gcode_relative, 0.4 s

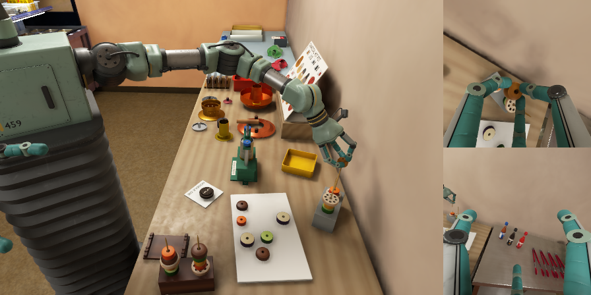R 500 -6 506, 63 77 -7, 76 -63 -14, 142, tips 0 -82 147, 71 41 147, -71 41 147. L 441 797 217, 49 38 -78, 69 38 62, 21, tips 0 13 142, 22 -6 145, -19 -4 145. Base. Camera 886 129 764, -73 38 -57, 48 88 -2

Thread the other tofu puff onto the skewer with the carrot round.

T2 G91 G1 X0.3 Y-0.5 Z-3.1 A0.0 B0.0 C0.0 S5.7
